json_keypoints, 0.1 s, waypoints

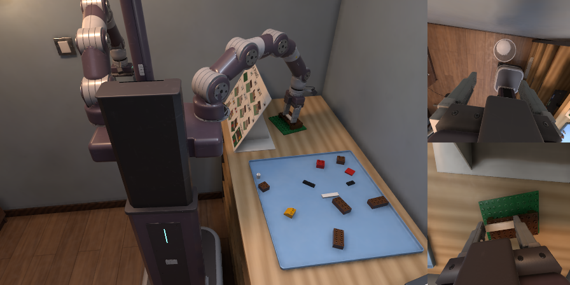R 359 -564 68, -4 12 -99, 95 31 0, 63. L 478 225 196, 0 0 -100, 0 -100 0, 94. Base. Camera -866 -194 886, 79 0 -62, -3 -100 -4
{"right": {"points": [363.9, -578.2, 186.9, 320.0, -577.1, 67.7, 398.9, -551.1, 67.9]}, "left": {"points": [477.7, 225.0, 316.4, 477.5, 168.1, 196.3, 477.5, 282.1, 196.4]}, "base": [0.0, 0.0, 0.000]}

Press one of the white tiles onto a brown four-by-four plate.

{"right": {"points": [363.5, -578.4, 183.5, 324.5, -575.7, 64.3, 393.9, -552.9, 64.5]}, "left": {"points": [477.9, 225.2, 316.0, 477.8, 168.2, 196.0, 477.8, 282.2, 196.0]}, "base": [0.7, 0.1, 0.000]}
